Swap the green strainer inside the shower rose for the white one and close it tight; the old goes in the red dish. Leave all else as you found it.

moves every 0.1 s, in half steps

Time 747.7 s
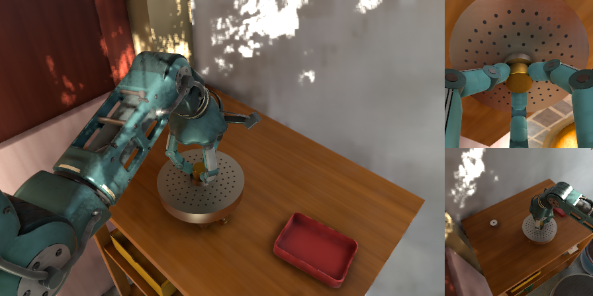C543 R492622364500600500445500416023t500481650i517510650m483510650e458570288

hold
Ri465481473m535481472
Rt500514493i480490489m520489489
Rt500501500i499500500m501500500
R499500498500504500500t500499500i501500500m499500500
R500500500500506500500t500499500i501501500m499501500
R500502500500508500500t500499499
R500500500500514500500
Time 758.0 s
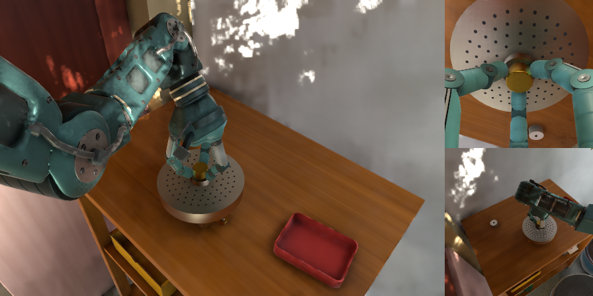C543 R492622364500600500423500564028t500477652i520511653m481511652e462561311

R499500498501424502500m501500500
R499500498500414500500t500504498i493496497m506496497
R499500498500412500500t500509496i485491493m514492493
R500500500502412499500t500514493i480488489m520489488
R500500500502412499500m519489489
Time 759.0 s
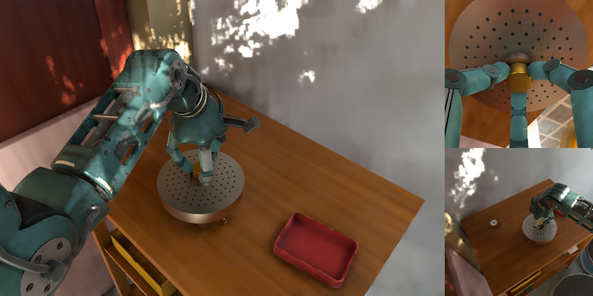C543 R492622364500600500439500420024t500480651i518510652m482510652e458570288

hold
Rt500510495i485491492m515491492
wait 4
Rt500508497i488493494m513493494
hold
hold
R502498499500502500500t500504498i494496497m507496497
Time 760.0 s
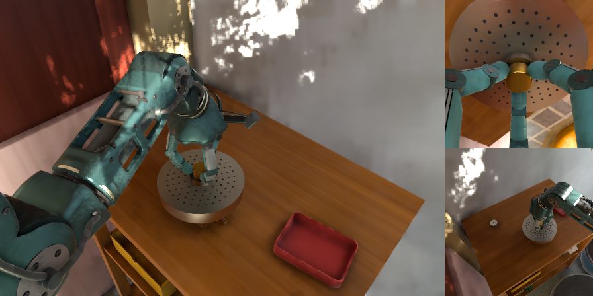C543 R492622363500600500446500416025t500479652i518510652m482510652e458570288

R502498499500506500500t500500499i499500500m501500500
R500498500500512500500t500499500i501500500m499500500
R500498500500522500500t500499500i501501500m499501500
R499500498498548501500t500498500i501501499m499501499
R499500498498574501500t500497500i502501499m498501499
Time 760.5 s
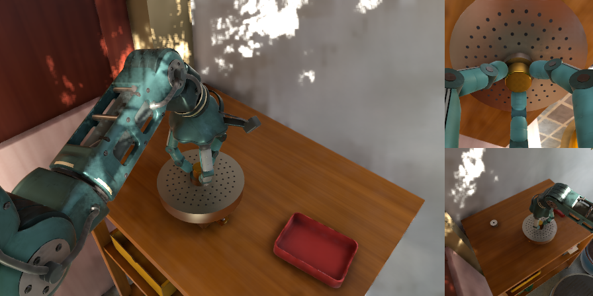C543 R492622363500600500429500430029t500477652i519511652m480511653e458570289

R500500500500586500500i502501500
R500500503500588500500t500499500
R498500501500588500500i502501500m498501500
R500500500500588500500t500499500i502501500
R500500500500588500500
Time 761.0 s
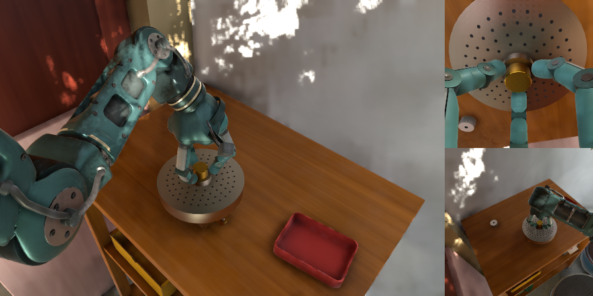C543 R492622363500600501400500505034t500475652i522513652m478513652e458567300

R500500500498588501500t500499501
R500500503498588501500
R501500502500582500500
R500498500499552498500
hold
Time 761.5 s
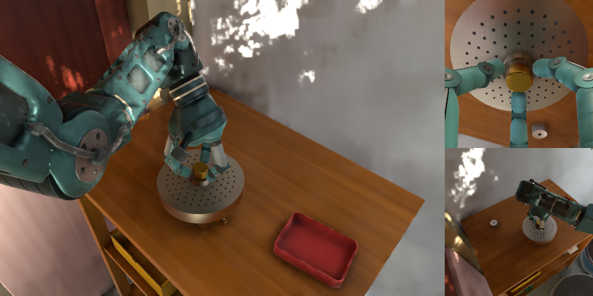C543 R492622363500600500429500570036t500474653i523513652m477513652e462561312

R500500500
hold
Rt500503500i498499501m501499501
R500500500501498502500t500505500i497498501m503498501
R500500500501494502500t500505500i496498500m504498500
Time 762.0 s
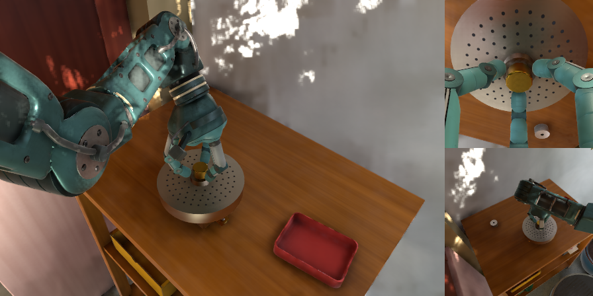C543 R492622363500600500429500570033t500476653i522513653m478513653e462561312

R500500500500488500500t500505500i495497500m505497500
R500500500500478500500t500501499i498499499m502499499
R500500500500452500500t500507497i491495496m508495496
R500502500500426500500t500512494i485491492m515491492
R500500500500414500500t500516493i481489490m519489490
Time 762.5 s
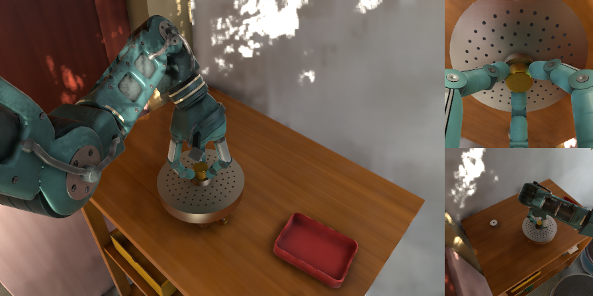C543 R492622363499600500408500540025t500480652i518510652m481511652e460564307

R500500500502412499500
R500500500502412499500i483490490
R500500500500412500500
R499500498500412500500
R499500498500412500500
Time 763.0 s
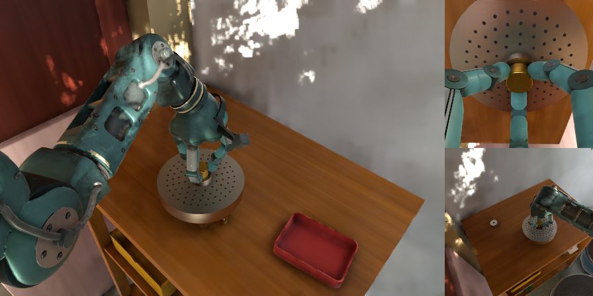C543 R493622363500600500409500458024t500480652i517510652m482510652e458569293

R499500498501410502500
R499500498503416500500
R499500498502450499500
hold
R500500500500498500500
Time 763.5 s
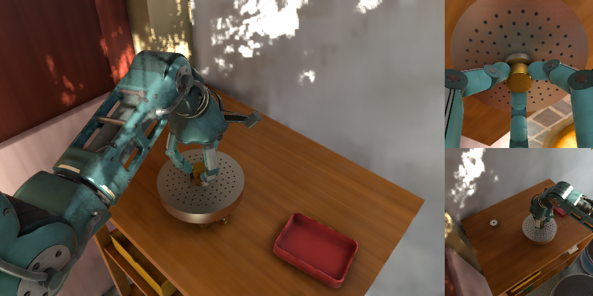C543 R493622364500600500445500416024t500480652i517510652m482510652e458570288

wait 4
R499500498
R499502498
hold
hold
R499500498498502501500t500511495i487492493m513491493
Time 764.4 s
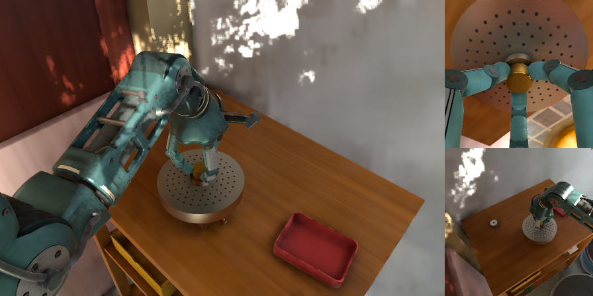C543 R493622364500600501445501416024t500480652i517510652m482511652e458570287

R499500498498506501500t500504498i496497498m505497498
R499500498500512500500t500499500i501500500m499500500
R499500498500520500500t500499500m499501500
R499500498500546500500t500498500i501501500m498501500
R499500498498574501500t500498500i502501500m498501500
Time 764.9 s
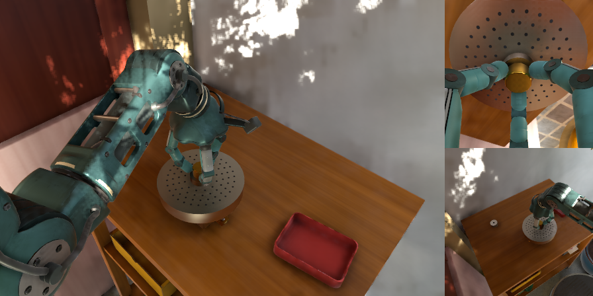C543 R492622363499600500429500429028t500477652i519511652m480512652e458570289

R500500500500588500500t500498500i503502500m497501500
R500500503499590498500t500498499i502501500m499501500
R500500503499588498500
R500498503500588500500t500499500i501501500m499500500
R501500502500588500500
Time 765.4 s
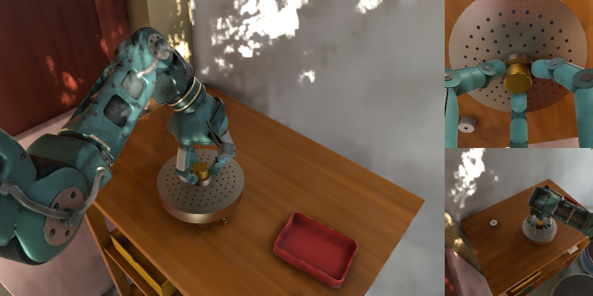C543 R492622363500600500400500505034t500474652i521512652m478513652e458567300

R501500502500588500500t500499500
R498500501498588501500t500499500i501501500
R500498500498582501500
R502498499500550500500
R502500499500518500500
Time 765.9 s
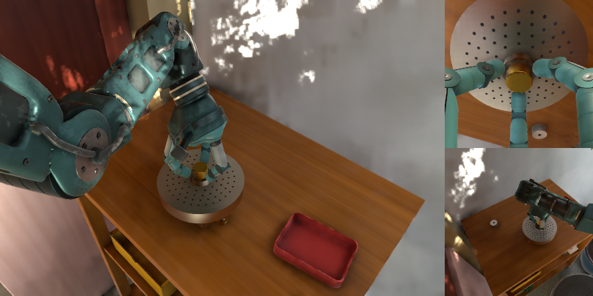C543 R492622363500600500428500570036t500474652i523513652m478513652e462561312

R500500500
hold
hold
hold
R500500503
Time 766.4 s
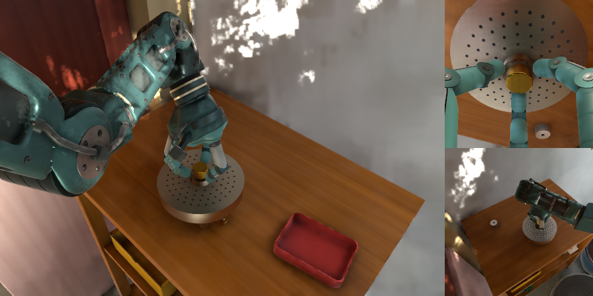C543 R492622363500600500429500571036t500474652i523513652m478513652e462560312

R500500503
hold
hold
R500500500500496500500t500504500i497498500m504498500
R500500500500492500500
R500502500500488500500i497498500m504498500
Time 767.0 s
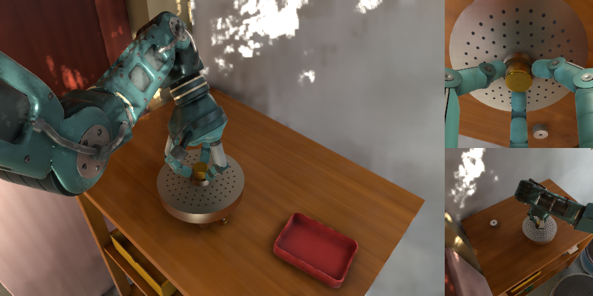C543 R492622364500600500427500569031t500476652i521512652m480512652e462561312

R500500500500480500500t500504500i496498500m504498500
R500500500500452500500
R500500500500426500500t500499500i500500501m501500500
R499500498500414500500t500505498i493496497m507496497
R499500498502412499500t500511495i486492492m514492492
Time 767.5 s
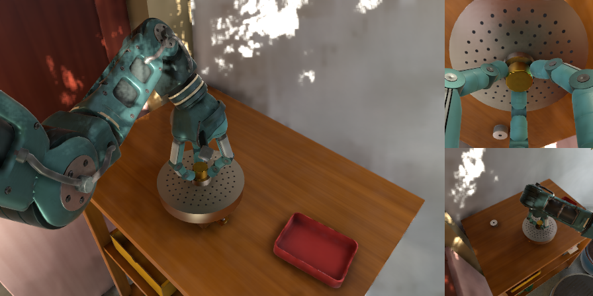C543 R492622364499600500403500524027t500478652i519511653m482510653e459565304

R502500499502412499500t500515493i481489489m519489489
R502500499500412500500
R502500499500412500500
R502498499501412502500
R502498499501412502500
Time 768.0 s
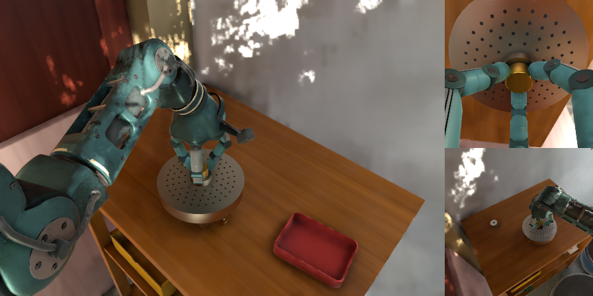C543 R492622364500600499413499451024t500480651i518510652m483510652e458569291

R502498499502418499500
R502498499502448499500
hold
R503498500501496502500
hold
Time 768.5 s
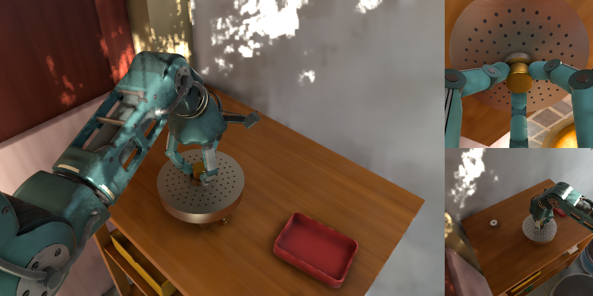C543 R492622364500600500446500416024t500480651i518510652m483510652e458570288

hold
R503498500500504500500t500510496i487492493m513492493
R502498499500508500500t500503499i495497498m505497498
R502498499500512500500t500499500i501500500m499500500
R503498500498522501500t500499500i501501500
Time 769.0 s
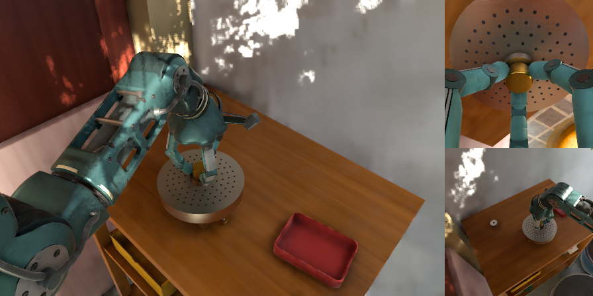C543 R492622363500600501443501418025t500479652i518511652m482510652e458570288

R500498500498548501500t500498500i502501500m499501500
R500500500500574500500t500498500i502501500m499501500
R500500500500588500500m499501499
R498500501500590500500
R498500501498588501500
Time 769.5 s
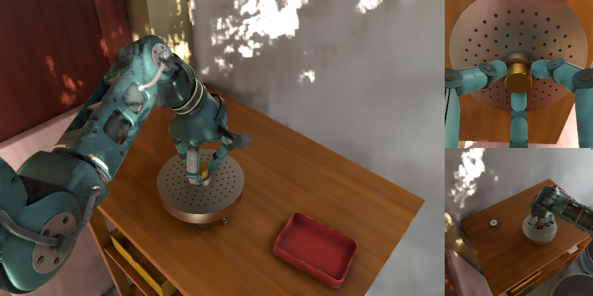C543 R492622363500600501404500472031t500476652i521512652m480512652e458568295

R501500502498588501500m498501500
R501500502500588500500t500499500i501501500
R500500500500590500500t500498500
R498500501498588501500
R500500500498582501500i501501500
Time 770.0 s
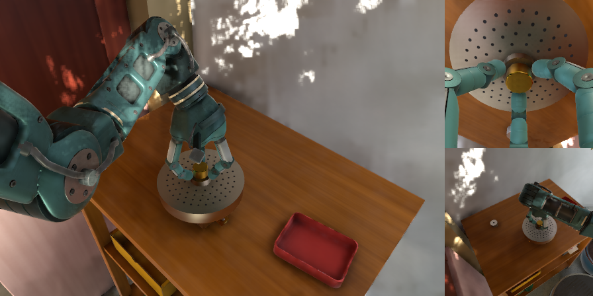C543 R492622363500600501415499553035t500474652i522513652m478513652e461563309

R500500500497552500500
hold
R500498500t500499501m499500501
hold
R500500500t500502500i498499500m501499500
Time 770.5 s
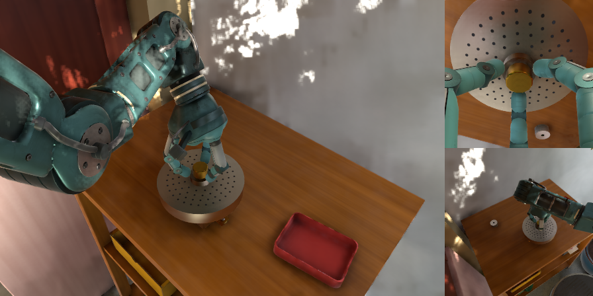C543 R492622363500600500429500571037t500473653i523513652m477513653e463560313

R500500500502496499500t500505500i497498501m505497500
R501500502503494500500t500506500
R500500500501488502500t500505500i496498500m504497500
R500500500500478500500t500501499i498499499m501499499
R500500500500446500500t500506497i492495496m508495496
